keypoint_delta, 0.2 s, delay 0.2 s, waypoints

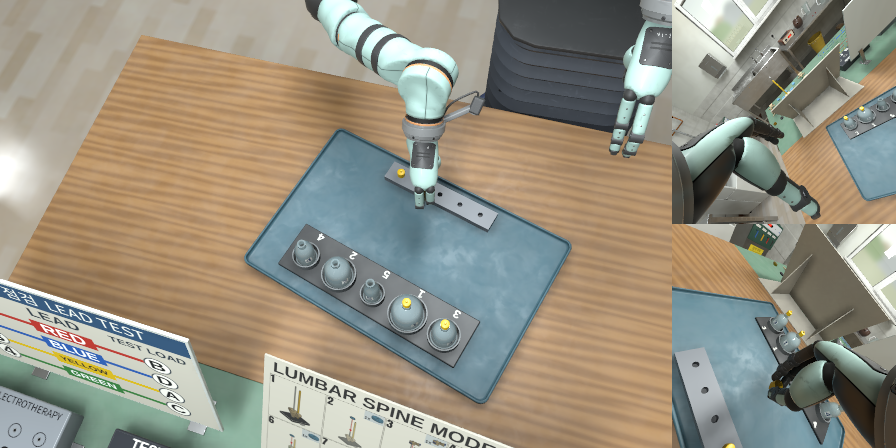R 40 998 508, -1 100 0, -18 0 -98, 7, tips 13 29 104, 20 48 105, 6 49 105. L 261 688 443, 0 100 0, 27 0 96, 81, tips 13 10 103, 18 -89 104, 3 -90 105. Camera 1103, -10 90 42, 99 11 0

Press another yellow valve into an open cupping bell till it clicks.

R442488418501500493503500506t501513496i499493498m499494498 L500500499501500501501501501
